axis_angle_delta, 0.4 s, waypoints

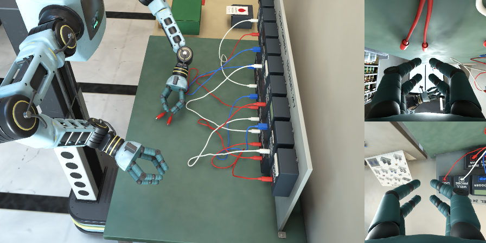R 353 -421 226, 87 -32 -37, 35 94 0, 18, tips 19 -17 131, 19 17 131, -19 17 131, -19 -17 131. L 342 -20 62, -20 -83 -53, 97 -23 0, 13, tips 19 15 131, 19 -15 131, -19 -14 131, -19 15 131. Base. Camera 465 -967 1112, -5 64 -76, 100 8 0

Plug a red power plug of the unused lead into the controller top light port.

right position: 0.0 0.0 0.0; gripper: 1.8; index: 0.0 0.0 0.0; middle: 0.0 -0.1 0.0; ring: 0.0 0.0 0.0
left position: -0.2 -0.3 -3.3; rotation: 0.05 0.06 1.00 1.0; gripper: 1.3; thumb: 0.0 0.0 0.0; index: 0.0 0.0 0.0; middle: 0.0 0.0 0.0; ring: 0.0 0.0 0.0
base: 0.0 0.0 0.0
